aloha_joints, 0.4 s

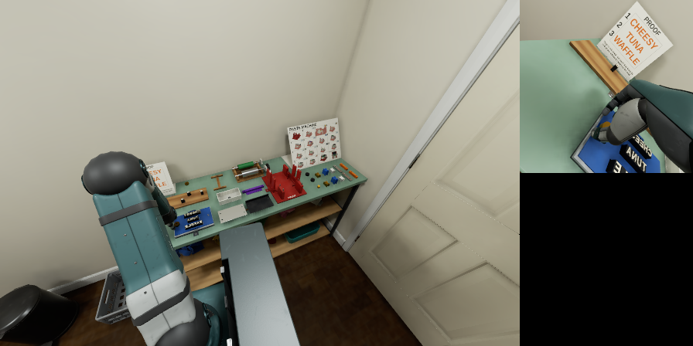R joints 74 38 122 -17 0, 212 -486 37, 0 0 -100, 27 -96 0, 17, tips 16 23 125, 15 68 125, 7 43 74. Torso joints 637. Base. Head -105 41. Camera -81 90 797, -20 -72 -66, -97 26 0
[1.297, 0.660, 2.132, -0.296, 0.001, 0.18, 0.016, 0.023, 0.125, 0.015, 0.068, 0.125, 0.007, 0.043, 0.074, 0.637, 0.000, 0.000, 0.000, -1.834, 0.721]

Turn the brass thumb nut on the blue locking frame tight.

[1.352, 0.631, 2.205, -0.346, 0.001, 0.15, 0.015, 0.026, 0.124, 0.015, 0.068, 0.125, 0.007, 0.043, 0.073, 0.637, 0.000, 0.000, 0.001, -1.834, 0.721]
